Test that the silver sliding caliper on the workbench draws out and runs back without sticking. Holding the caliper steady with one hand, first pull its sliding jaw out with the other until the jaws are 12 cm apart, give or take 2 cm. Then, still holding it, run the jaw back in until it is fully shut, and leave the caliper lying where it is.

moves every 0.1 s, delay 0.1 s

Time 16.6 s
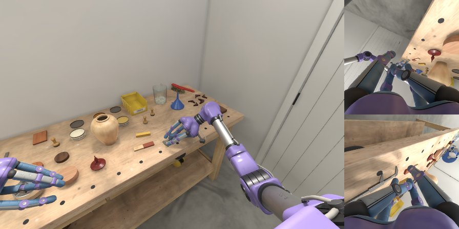C535 R497657405425565486434429522000t500528660i532505690m499536690r468503690 L396623316568569525430571495000t500472660i532495689m499463691r468496690

R497516498 L513505523491490490500t500500499
R492511495 L513506524490490490500m500503499
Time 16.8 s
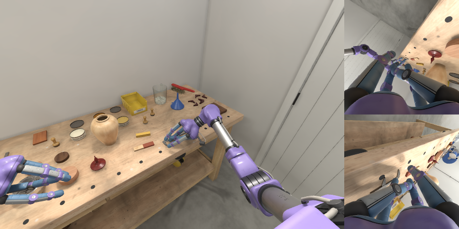C535 R496661404425564485434428522000t500528660i532505690m499536690r468503690 L398624321572565526437576485000t500472660i532495689m499464690r468496690

R489506492 L513505524490490490500
R488503490r499498500 L513506524489490490500m500502499
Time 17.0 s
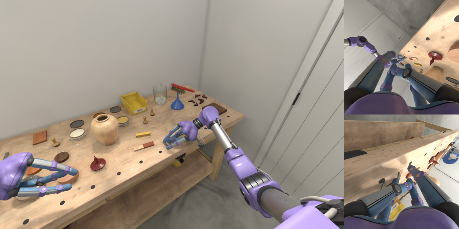C535 R494662403425564485434428522000t500528660i532505690m499536690r469506689 L401625326575561526444579475000t500472660i532495689m499464690r468496690

R485502486r498497500 L513506525489490490500
R480502480r498496500 L514505526489490490500
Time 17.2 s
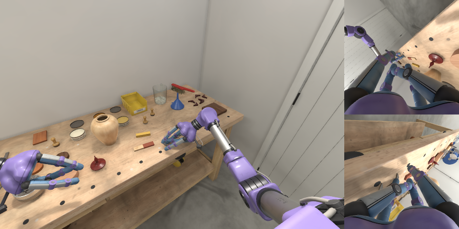C535 R492663401425564486434428522000t500528660i532505690m499536690r469506689 L404626331577558527452580464000t500472660i532495689m499465690r468496690

R476502477 L514505526489491490500m500502500
R477502477r498495501 L515505527489491490500
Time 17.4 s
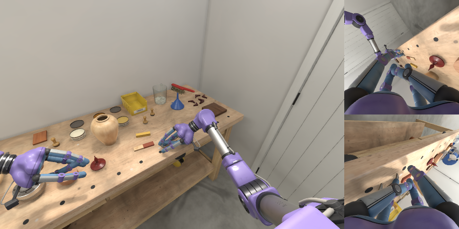C535 R487663397425565486434428522000t500528660i532505690m499536690r469507689 L407627337580554528461580454000t500472659i532495689m499465690r468496690

R481502481r499494501 L516505527489491491500t500499499m500503500
R486502487r499493501 L517504528488491491500m500502500
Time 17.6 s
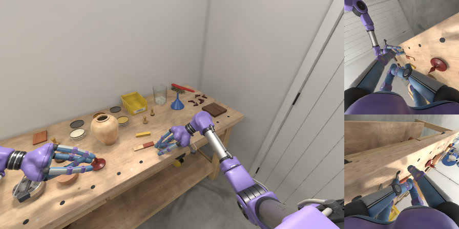C535 R483663392425565486434428522000t500528660i532505690m499536690r468507689 L411628343582550528471578445000t500472660i532495689m499464690r468496690

R494502494r499493500 L517503529487491491500
R505502501r498493500 L517503529487492492500m500503499
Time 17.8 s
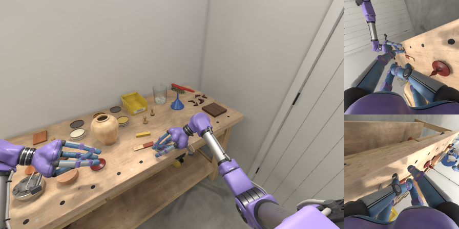C535 R480662390425564486434428522000t500528660i532505690m499536690r469506690 L414629349583547529480574436000t500472660i532495689m499464690r468496690

R512503505r498493500 L518502529488492492500m500504499
R514502507r497492501 L519503530487492492500
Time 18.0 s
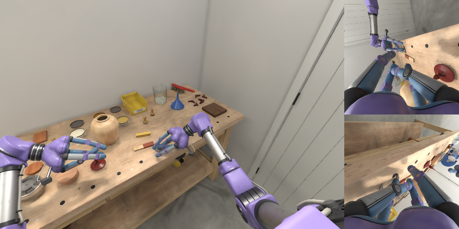C535 R482663391425564486434428522000t500528660i532505690m499536690r470505689 L418630355585545529488569428000t500472660i532495689m499464690r468496690

R511502506r497492501 L520503530486492492500m500502500
R507502504 L521503530486492493500
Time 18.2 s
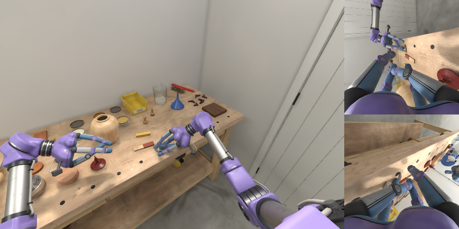C535 R484663392425564486434428522000t500528660i532505690m499536690r471505689 L422630362586542529496561421000t500472660i532495689m499464690r468496690

R503502501500500499500r494492502 L521503529486492494500
L521503529486492494500m500504499
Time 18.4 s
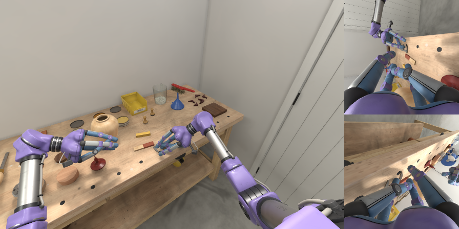C535 R485663393425564485434428522000t500528660i532505690m499536690r472505688 L427631368586541529504553415000t500472660i532495689m499463691r468496690

R501502500r492492502 L521504528485493494500
Rr493492501 L522505527485493494500
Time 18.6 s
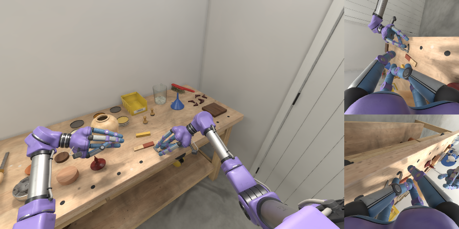C535 R485662393425564486434428521000t500528660i532505690m499536690r472504689 L432631375587540529510543410000t500473660i532495689m499464690r468496690

L522506526485493495500t500499499
Rr491492502 L523507524485493496500
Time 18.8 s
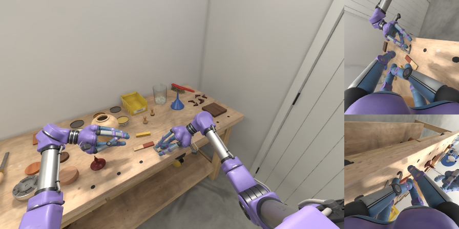C535 R485663393425564486434428521000t500528660i532505690m499536690r472504689 L437633380587539528516531406000t500473660i532495689m499465690r468496690

Rr491492502 L523508523484493497500
L523510521484494498500m500502499
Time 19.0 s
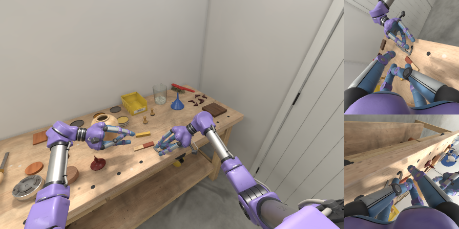C535 R485663393425564486434428521000t500528660i532505690m499536690r471504689 L442634385587540528521519404000t500473660i532495689m499465690r468496690

Rr489492502 L523512519484494498500
L523514516483494499500
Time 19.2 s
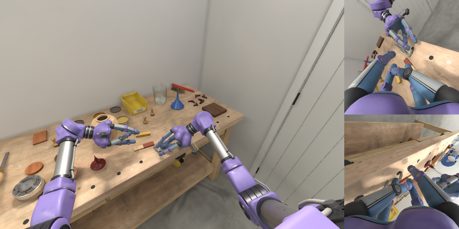C535 R485662393425564486434428521000t500528660i532505690m499536690r471504689 L447636390587542526525507403000t500472660i532495689m499465690r468496690

L522517513483494500500m500499500
Rr489491503 L521519511484494500500m500502500
